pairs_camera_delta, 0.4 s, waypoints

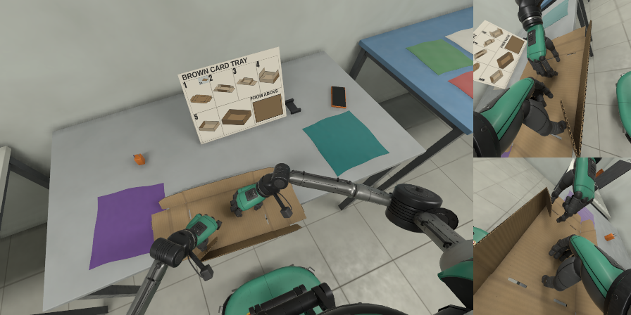R 41 193 796, 3 52 86, -96 25 -11, 46, tips 14 16 124, 21 77 126, 4 77 125, -12 78 122, -28 80 109. L -83 258 724, 4 52 85, -58 71 -40, 40, tips 19 -7 124, 15 -80 125, 6 -43 74, -9 -40 66, -21 -39 60. Base. Camera 1601, -4 -51 -86

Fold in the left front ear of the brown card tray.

R: position x=+3 y=+4 z=+7 rotation rx=+0.0 ry=+0.5 rz=-0.5 grip=+5 thumb thumb_x=-2 thumb_y=-4 thumb_z=+0 index index_x=+0 index_y=+0 index_z=+0 middle middle_x=+0 middle_y=+2 middle_z=+0 ring ring_x=+0 ring_y=+0 ring_z=+0 little little_x=+0 little_y=+0 little_z=+0 | L: position x=+2 y=+0 z=+1 rotation rx=+0.0 ry=+0.0 rz=-0.1 grip=-9 thumb thumb_x=-3 thumb_y=-10 thumb_z=+0 index index_x=+0 index_y=+0 index_z=+0 middle middle_x=+0 middle_y=+0 middle_z=+0 ring ring_x=+0 ring_y=+0 ring_z=-1 little little_x=+1 little_y=+0 little_z=-1 | base forward=+0 left=+0 turn_left=+0.0
